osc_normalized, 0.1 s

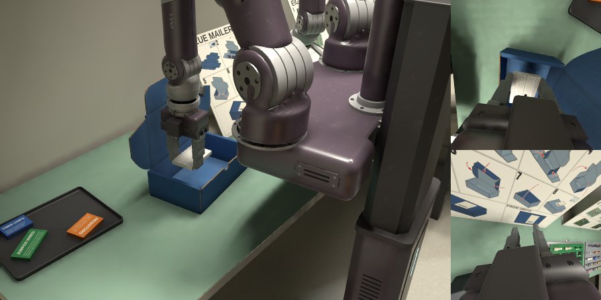R 311 -392 162, 48 -39 -79, 13 -85 50, 30. L 304 113 111, 0 0 -100, 100 4 0, 54. Base. Camera -266 844 701, 46 -72 -52, -84 -54 0

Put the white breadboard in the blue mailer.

[-0.001, -0.002, 0.000, 0.000, 0.000, 0.000, 0.36, -0.003, -0.148, -0.004, 0.007, -0.001, -0.007, -0.10, 0.000, 0.000, 0.000]
